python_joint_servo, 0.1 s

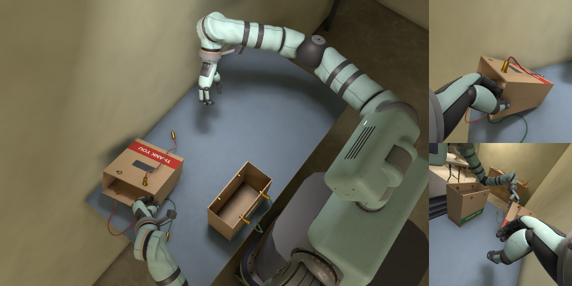R joints 85 37 -52 57 156 -115 -10, 539 -89 219, -34 -1 -94, -7 100 1, 32, tips 13 17 105, 17 62 105, 3 62 105. L joints 20 42 5 115 85 -89 66, 498 259 132, 2 -58 -81, -100 -7 2, 0, tips 13 -32 105, 19 -43 104, 4 -42 105. Torso joints 232. Base. Camera 172 406 1310, 23 -31 -92, -80 -60 0
right.servo_j([1.478, 0.654, -0.914, 0.994, 2.714, -2.008, -0.174])
right.gripper.move(0.032)
right.move_thumb(0.013, 0.017, 0.105)
right.move_index(0.017, 0.062, 0.105)
right.move_middle(0.003, 0.062, 0.105)
left.servo_j([0.353, 0.734, 0.085, 2.008, 1.486, -1.556, 1.158])
left.gripper.move(0.000)
left.move_thumb(0.013, -0.032, 0.105)
left.move_index(0.019, -0.043, 0.104)
left.move_middle(0.004, -0.042, 0.105)
torso.move(0.232)
base.move(0.000, 0.000, 0.000)

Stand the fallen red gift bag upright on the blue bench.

right.servo_j([1.479, 0.655, -0.914, 0.995, 2.715, -2.008, -0.173])
right.move_index(0.018, 0.062, 0.105)
right.move_middle(0.003, 0.061, 0.105)
left.servo_j([0.465, 0.784, -0.028, 2.079, 1.433, -1.698, 1.342])
left.move_thumb(0.016, -0.044, 0.100)
left.move_index(0.017, -0.034, 0.100)
